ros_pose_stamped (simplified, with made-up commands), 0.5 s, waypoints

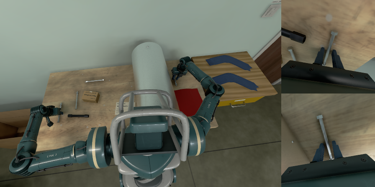R 564 -329 815, 1 13 -99, -2 -99 -13, 27. L 356 602 814, 28 1 -96, -4 100 0, 26. Base. Camera -54 28 1728, 48 -5 -87, -11 -99 -1
right_pose: {position: {x: 0.5642, y: -0.3291, z: 0.8151}, orientation: {x: -0.998, y: 0.013, z: -0.002, w: 0.067}}
right_gripper: {position: 0.0269}
left_pose: {position: {x: 0.3562, y: 0.6024, z: 0.8143}, orientation: {x: -0.022, y: 0.990, z: 0.002, w: 0.139}}
left_gripper: {position: 0.0256}
base: {forward: 0.0000, left: 0.0000, turn_left: 0.000}

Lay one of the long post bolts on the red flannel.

right_pose: {position: {x: 0.5649, y: -0.3288, z: 0.8137}, orientation: {x: -0.998, y: 0.012, z: -0.004, w: 0.068}}
right_gripper: {position: 0.0005}
left_pose: {position: {x: 0.3566, y: 0.6024, z: 0.8143}, orientation: {x: -0.021, y: 0.990, z: 0.000, w: 0.139}}
left_gripper: {position: 0.0258}
